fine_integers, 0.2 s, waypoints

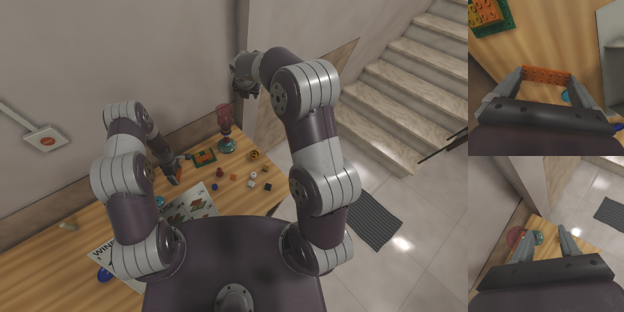R 617 -78 422, 52 -17 -84, -29 -96 1, 48. L 427 272 92, -3 -3 -100, -100 0 3, 88. Base. Camera 13 -1 912, 53 -2 -85, -3 -100 0
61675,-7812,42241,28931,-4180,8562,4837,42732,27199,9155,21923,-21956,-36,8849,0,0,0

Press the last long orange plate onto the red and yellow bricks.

61675,-7822,42237,28931,-4181,8557,4837,44607,26835,9546,20379,-23287,396,7497,5,-4,-2
